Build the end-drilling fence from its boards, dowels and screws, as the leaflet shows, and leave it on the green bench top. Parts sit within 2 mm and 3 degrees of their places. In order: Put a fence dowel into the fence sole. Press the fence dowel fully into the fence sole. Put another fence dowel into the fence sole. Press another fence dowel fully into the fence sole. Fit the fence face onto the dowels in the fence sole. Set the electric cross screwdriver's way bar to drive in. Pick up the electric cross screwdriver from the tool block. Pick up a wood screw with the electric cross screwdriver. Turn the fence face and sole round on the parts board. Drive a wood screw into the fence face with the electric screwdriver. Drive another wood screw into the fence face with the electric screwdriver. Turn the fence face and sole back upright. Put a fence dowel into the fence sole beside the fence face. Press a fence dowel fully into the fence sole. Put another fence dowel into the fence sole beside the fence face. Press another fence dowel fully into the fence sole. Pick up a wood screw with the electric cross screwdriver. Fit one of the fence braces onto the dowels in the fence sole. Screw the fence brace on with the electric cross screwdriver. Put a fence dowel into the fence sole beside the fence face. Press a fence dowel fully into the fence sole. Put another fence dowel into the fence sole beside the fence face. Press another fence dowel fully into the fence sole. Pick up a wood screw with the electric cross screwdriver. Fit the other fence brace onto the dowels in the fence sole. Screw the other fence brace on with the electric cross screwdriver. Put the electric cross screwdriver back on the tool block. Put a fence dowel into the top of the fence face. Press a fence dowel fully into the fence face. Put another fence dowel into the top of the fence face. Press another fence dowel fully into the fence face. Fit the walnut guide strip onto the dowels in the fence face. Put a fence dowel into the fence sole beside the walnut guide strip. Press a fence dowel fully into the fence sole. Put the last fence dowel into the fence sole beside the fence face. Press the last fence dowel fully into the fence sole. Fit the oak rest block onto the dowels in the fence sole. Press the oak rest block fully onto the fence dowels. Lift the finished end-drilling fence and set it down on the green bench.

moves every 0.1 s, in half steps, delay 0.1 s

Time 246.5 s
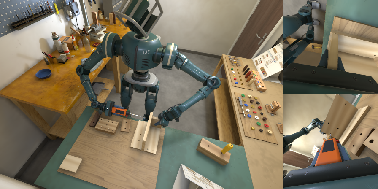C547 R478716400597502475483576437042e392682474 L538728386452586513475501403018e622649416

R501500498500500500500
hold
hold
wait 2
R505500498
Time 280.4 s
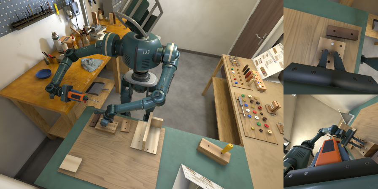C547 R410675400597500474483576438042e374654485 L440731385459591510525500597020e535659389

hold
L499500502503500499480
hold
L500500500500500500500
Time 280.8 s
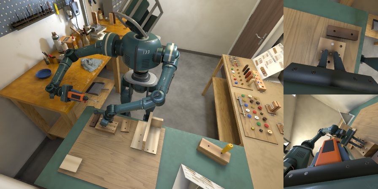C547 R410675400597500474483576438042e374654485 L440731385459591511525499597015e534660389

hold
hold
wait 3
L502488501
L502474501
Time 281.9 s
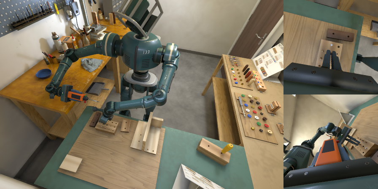C547 R410675400597500474483576438042e374654485 L441721385459591511525500597006e536654387

L521392489500496500500
L537396482500494500500
L557410473500490500500
L574426464500488500500
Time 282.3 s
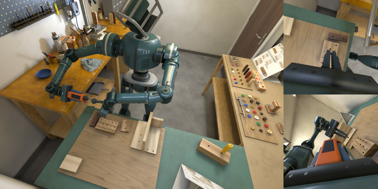C547 R410675400597500474483576438042e374654485 L445698382459591509522500597006e543642382

L585442455502486501500
L593454452502484501500
L600468450500484500500e595474502
L603476449501484498500e591482509
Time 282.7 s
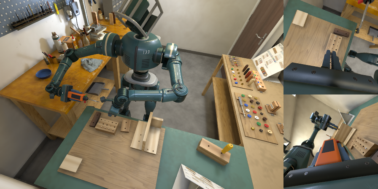C547 R410675400597500474483576438042e374654485 L463684373457590505512500599006e561635379

L605486450501484498500e592490516
L605496448500482500500
L605506448500482500500
L605510448500482500500
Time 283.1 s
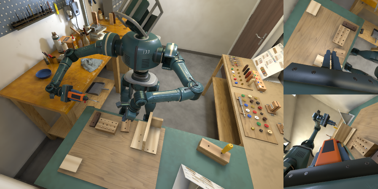C547 R410675400597500474483576438042e374654484 L485681362457590500499500600006e581633382

L603520449501484498500
L602530451501484498500
L598540451500484500500
L595552453500484500500
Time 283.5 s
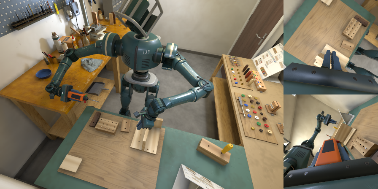C547 R410675400597500474483576438042e374653485 L507685350458591495487500599006e597635389

L585564457498484499500
L576578464498486499500
L557592473500490500500
L542602480500494500500e502530507
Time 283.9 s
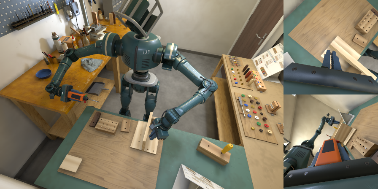C547 R410675400597500474483576438042e374653485 L526698341459590489475500597006e605640395

L524608488e488532498
L511604493498498499500
L503584497
L503558499
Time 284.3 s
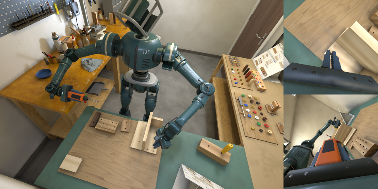C547 R410675400597500474483576438042e374653484 L532721338459591488473500596006e604647396

L500528500
L500508500
hold
hold
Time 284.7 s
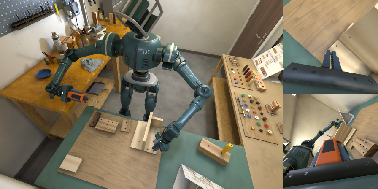C547 R410675400597500474483576438042e374653484 L532729338459591488472501596006e602651395

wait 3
L499504502502500501500
L500510504
L500516504504502501500
L501520503
L499518502
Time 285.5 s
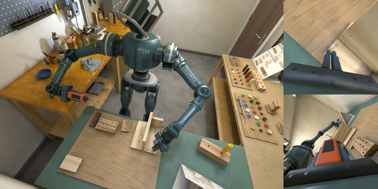C547 R410675400597500474483576438042e374653484 L532731338459591489473499596006e602652395

L500518500
L502516501501500498500
L502514501
L502512501
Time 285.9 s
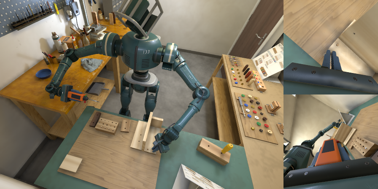C547 R410675400597500474483576438042e374653484 L532735338459591490473498596006e600654395

L499512502
hold
hold
hold
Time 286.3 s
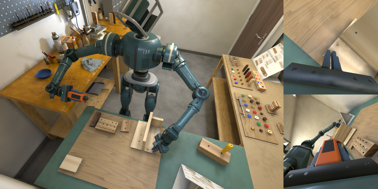C547 R410675400597500474483576438042e374653484 L532736338459591490473498596006e600654395

L500502500
hold
L500502500500500500514
hold
hold
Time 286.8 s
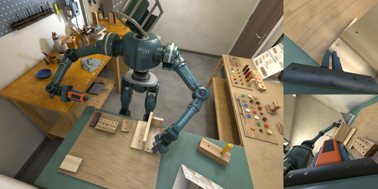C547 R410675400597500474483576438042e374653484 L532736339459591490473498596014e600654395

hold
hold
L500496500501500498500
L500494500502500494500
L498486499505500482500
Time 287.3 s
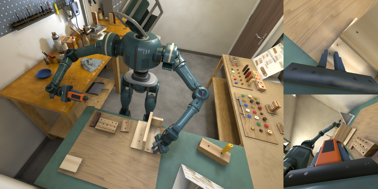C547 R410675400597500474483576438042e374653484 L532736338460591490473498596020e600654395

L499478497509500471500
L503478493512502464500
L504484489511500459500
L506494485510500463500
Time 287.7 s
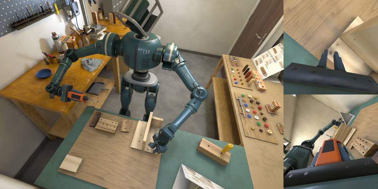C547 R410675400597500474483576438042e374653484 L532733338477597496473498596020e593650390

L506504485509500471500
L504518491505500482500
L501526496501500492500
L502528501
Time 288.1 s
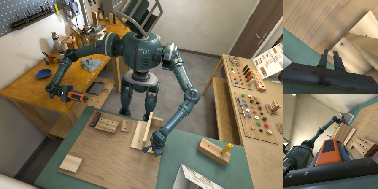C547 R410675400597500474483576438042e374653484 L533733335499600501473498596020e581650385

L504534501
L503534503
L503530503
hold
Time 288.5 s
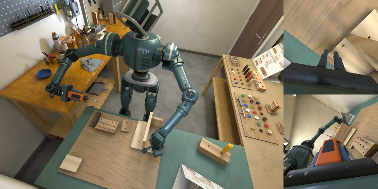C547 R410675401597500474483576437042e374653484 L533735334500600501473499596020e579651385

hold
R507498494499496508500 L504516506
R514496490497490520500 L504500506
R524496488493484536500 L507474505
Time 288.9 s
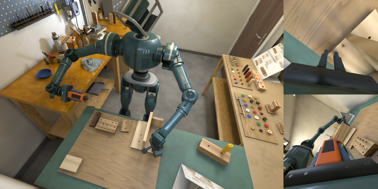C547 R410675400597502475482576437042e374653484 L533735334500600502473498596020e579651385

R530500488491480546500 L514444508
R531504486489478551500 L530422516
R532508484488476553500 L550420527
R532510484490476554500 L566426536
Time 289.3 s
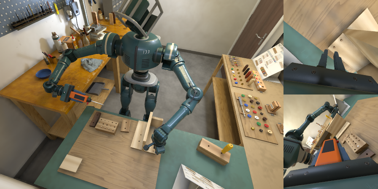C547 R416676397594532487469564430042e374651479 L536725337500600501473499596020e587645386

R529512485490476554500 L574436543
R527514485488476553500 L563456537
R526514482488476553500 L544474525
R524514481491476552500 L522488515
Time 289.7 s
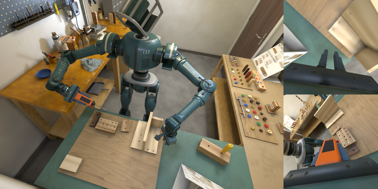C547 R423679394574567499460543419042e375649469 L550712344500600501473499596020e604638394

R522516481491476552500 L507496505
R522516481488476553500
R522518481488476553500
R522522481491478552500
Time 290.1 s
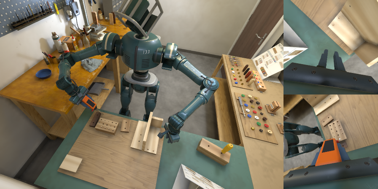C547 R428683390541591503462521410042e378647457 L553710346500600501473499596020e607637396

R522526481490480550500
R516526485491482540500
R511522489495488526500
R504512495498494512500
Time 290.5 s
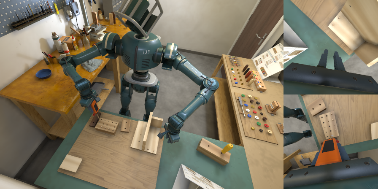C547 R432688386506600501473502404042e384646445 L553710346500600502473498596020e606637396

hold
hold
hold
hold
hold
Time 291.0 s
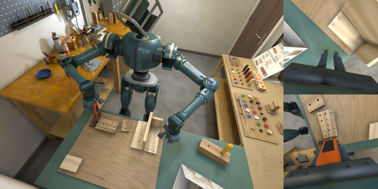C547 R433690385500600500475500403042e386646443 L553710346500600502473498596020e606637395

hold
R502500501
R502502501
R502504501502500501500
R502506501
R502508501
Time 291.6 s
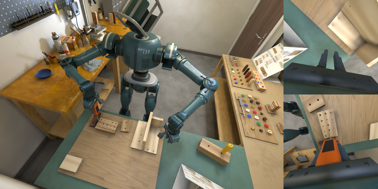C547 R433691385500600500475500403042e386646443 L553710346500600502473498596020e606637395

R501508503499500502500
R501508503
R502508501
R502508501
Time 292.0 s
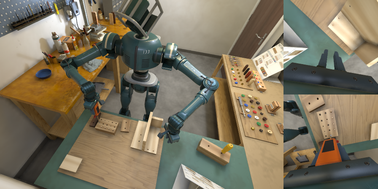C547 R433693385499600500475500403042e386647443 L553710346500600502473498596020e606637395

R502508501
R500506500
R500504500
R500504500
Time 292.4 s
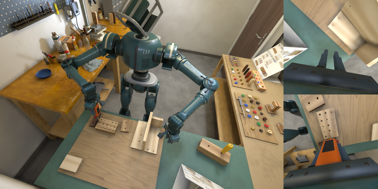C547 R433695385499600500475500403042e386648443 L553710346500600502473498596020e606637395

R500506500
R499508502
R500506500
R500508500
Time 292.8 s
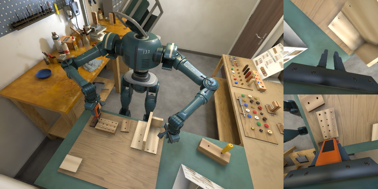C547 R434696385499600500475500403042e386648443 L553710346500600502473498596020e606637395

R500510500
R500498500
hold
hold
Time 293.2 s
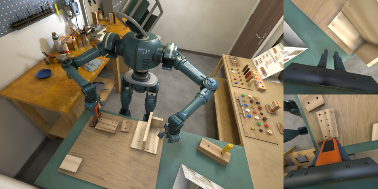C547 R434696385499600500475500403042e386648443 L553710346500600502473498596020e606637396

hold
hold
hold
R499504502
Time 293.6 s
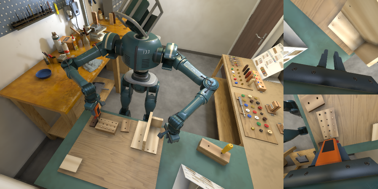C547 R434696385499600500475500403042e386648443 L553710346500600502473498596020e606637395

R499506502
R499508502
hold
R500502500
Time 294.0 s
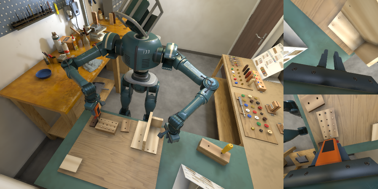C547 R434696385499600500475500403042e386648443 L553710346500600501473498596020e606637396

R500496500
R498490499
R500482500
R500476500
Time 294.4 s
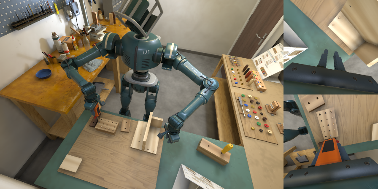C547 R433695385499600500475500403042e386648443 L553710346500600502473498596020e606637395

R500474500
R500472500
R500472500
R500470500
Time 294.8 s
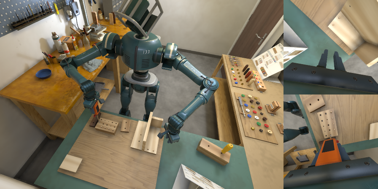C547 R433689385499600500475500403042e386646443 L553710346500600502473498596020e606637396

R500470500
R500472500
R500476500
hold
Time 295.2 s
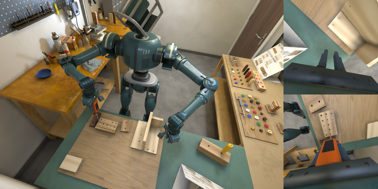C547 R433684385499600500475500403042e386644442 L553710346500600502473498596020e606637396

R500494500
R500498500
hold
R502496501 L500498500
R502482505 L500484500
R503462514e492472503 L500464500
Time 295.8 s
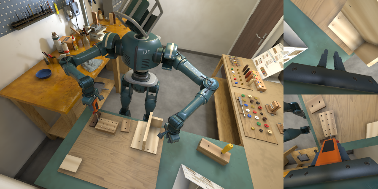C547 R433683385499600500475500403042e386643441 L553710346500600502473498596020e606637395

R505438526e490450505 L500440500
R509418533e489432507 L499422502
R509410538e489420513 L501412503e504480501
R510408540e492418516 L501414503e507472503
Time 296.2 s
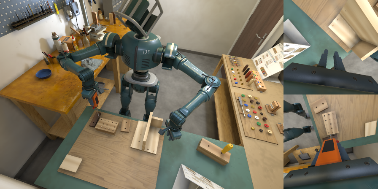C547 R435671390499600500475500403042e384634443 L553698346500600501473499596020e608633396

R512408543501502498500e495424519 L500432500
R512410547e498426523 L500454500
R513414550e498428527 L500478500
R513420550e501438526
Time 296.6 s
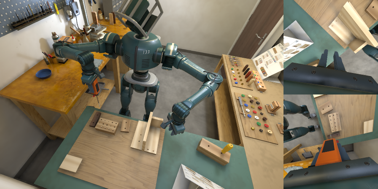C547 R437651400500600500474500403042e383617447 L553683346500600501473499596020e608628397

R512440543e500458522
R508460531e503468516
R503478514e503480510
hold
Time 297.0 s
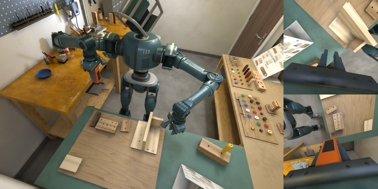C547 R440638409500600500475500403042e383607452 L553683346500600502473498596020e608628397

hold
hold
B500500499
B500499493
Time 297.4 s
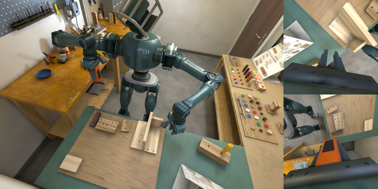C547 R440638409500600500475500403042e383606452 L553683346500600502473498596020e608628397

B501497482
B502495469
B502493456
B502491445
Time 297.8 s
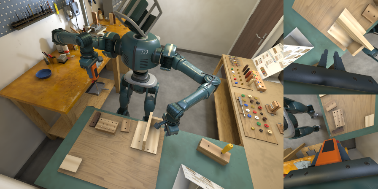C547 R434638414500600500468500405042e380606458 L542683343500600502480498598020e603628392

B503489437
R499498502 B503489431
B503488426
B503488424
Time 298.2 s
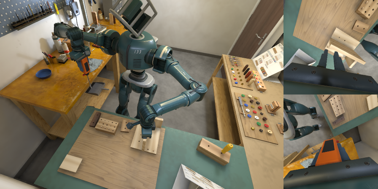C547 R417638430500600500450500413042e373606482 L510683339500600502499498600020e580628376

B503488424
B503488428
B503489434
R502498501502500501500 B502490441
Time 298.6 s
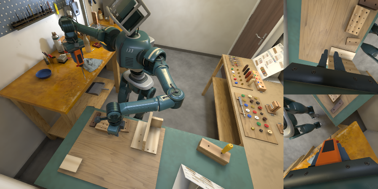C547 R402638452500600500432500426042e371606513 L472683342501600502521498598020e548628363

B502492451
B502494462
B501496474
L501500498 B500498487
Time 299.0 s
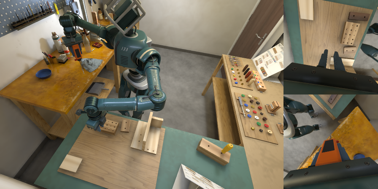C547 R395638467500600501423500436042e373606533 L450683349501600501534498594020e526628358

B501499493
B502499486
B504497472
B506496458
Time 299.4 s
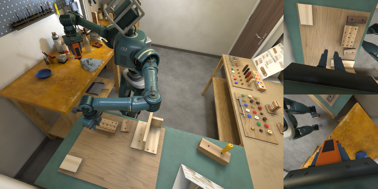C547 R394638470500600501420500440042e375606538 L444683350501600501538498592020e520628357

B507494447
B508493438
B509492430
B510492426
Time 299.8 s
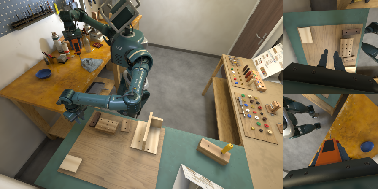C547 R388638487500600501411500454042e380606555 L417683361501600501553498585020e496628354

B510492424
B510492425
B510492428
B509492435
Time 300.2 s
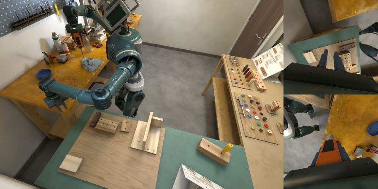C547 R385638511500600501403500475042e392606579 L385683381501600501571498571020e461628357

B508493443
B506495453
B504497464
B503498477
